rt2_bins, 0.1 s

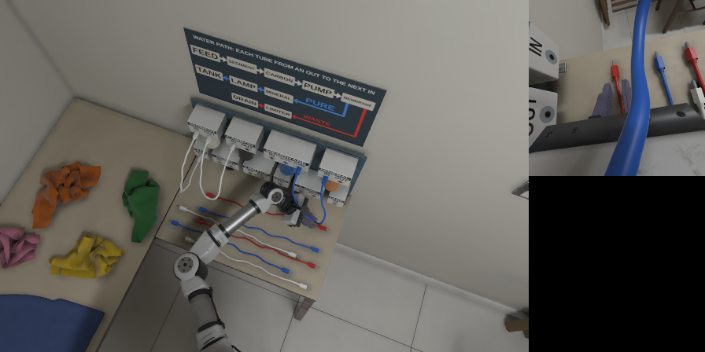R 806 -130 35, -7 -70 -71, -100 10 0, 19. Base. Camera 302 -85 1535, 39 10 -91, 24 -97 -1

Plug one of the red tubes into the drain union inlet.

0 128 125 124 129 127 127 212 128 128 128
